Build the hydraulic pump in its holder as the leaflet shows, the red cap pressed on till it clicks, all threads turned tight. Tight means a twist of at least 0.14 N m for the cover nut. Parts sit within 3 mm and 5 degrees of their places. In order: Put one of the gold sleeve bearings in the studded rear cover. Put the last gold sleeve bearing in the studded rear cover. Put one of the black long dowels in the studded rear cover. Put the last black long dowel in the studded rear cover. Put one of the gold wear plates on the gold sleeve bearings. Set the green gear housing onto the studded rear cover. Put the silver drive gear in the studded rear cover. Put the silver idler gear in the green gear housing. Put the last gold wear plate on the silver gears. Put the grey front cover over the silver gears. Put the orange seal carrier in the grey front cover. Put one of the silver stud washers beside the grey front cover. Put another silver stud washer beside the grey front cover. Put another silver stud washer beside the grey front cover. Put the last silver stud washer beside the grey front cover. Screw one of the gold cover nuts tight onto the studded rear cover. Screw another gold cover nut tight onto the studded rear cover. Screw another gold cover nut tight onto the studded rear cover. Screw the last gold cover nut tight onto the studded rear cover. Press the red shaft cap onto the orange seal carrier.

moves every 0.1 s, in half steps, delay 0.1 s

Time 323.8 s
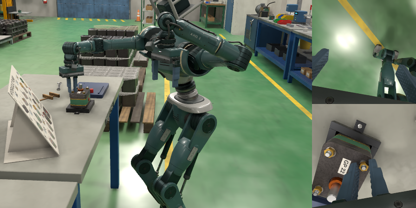C519 R399628663500600500425500434018e419581736 L512581553500600500441501580110e578559564

R500500500500386500500
R500500500500384500500
R500500500500386500500
R500500500500394500500
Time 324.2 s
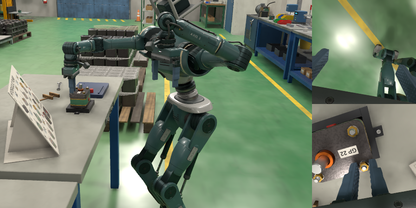C519 R399628663500600499503499400018e418580736 L512581553500600500441501580110e578559564

R500500500500434500500
hold
hold
hold
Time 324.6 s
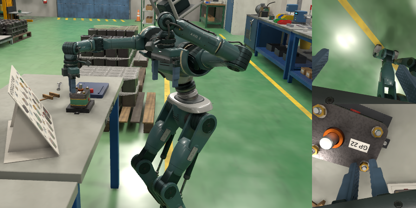C519 R399628663500600499552499415018e418579736 L512581553500600500441501580110e578559564

R500500500500500500482
hold
hold
hold
hold
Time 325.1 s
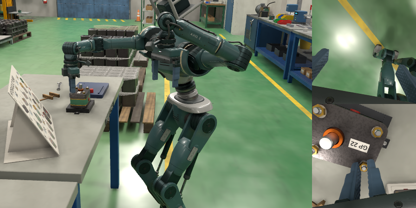C519 R399628663500600499552499415012e418579736 L512581553500600500441501580110e578559564

hold
R500500500502526499500
R500500500502572499500
R500500500500604500500
R500500500500612500500
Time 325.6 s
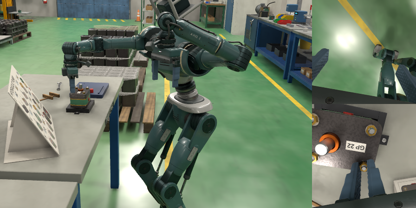C519 R399628663501600500528500404012e418580736 L512581553500600500441501580110e578559564

R500500500500616500500
R500500500500616500500
R500500500500616500500
R500500500500616500500
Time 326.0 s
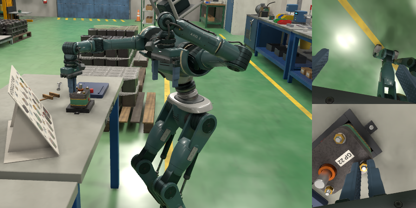C519 R399628663500600500446500416012e419581736 L512581553500600500441501580110e578559564

R500500500500614500500
R500500500500614500500
R500500500500616500500
R500500500500616500500
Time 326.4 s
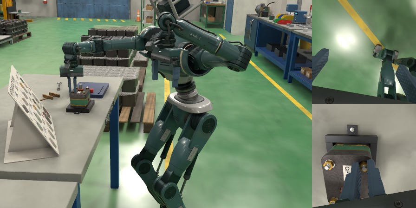C519 R399628663500600500401500487012e419582736 L512581553500600500441501580110e578559564

R500500500500616500500
R500500500500614500500
R500500500500614500500
R500500500500616500500
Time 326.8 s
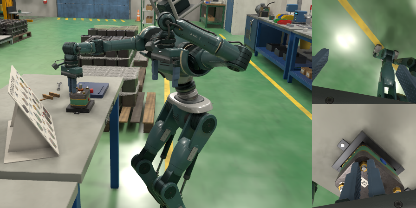C519 R399628663500600500427500568012e419583736 L512581553500600500441501580110e578559564

R498500501500614500500
R498500501500614500500
R498500501500616500500
R498500501500616500500
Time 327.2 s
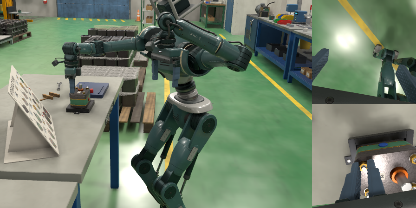C519 R399628663500600500505500600012e419585735 L512581553500600500441501580110e578559564

R500500500500616500500
R500500500500614500500
R500500500500614500500
R498500501500616500500
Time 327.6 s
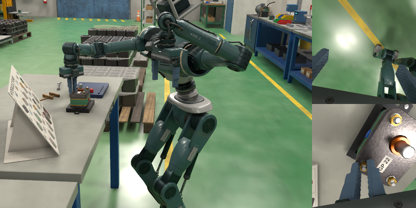C519 R399628663500600500580500560012e419587734 L512581553501600500441501580110e578559564

R500498500500588500500
R500498500500542500500
hold
hold
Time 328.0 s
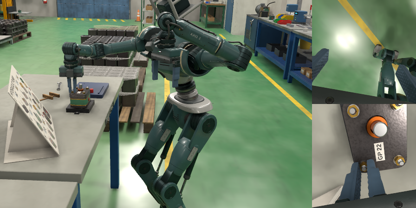C519 R399628663501600500600499502012e420588734 L511581553501600500441501580110e578559564

hold
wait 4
R500496500500500500510
R500496500500500500506
hold
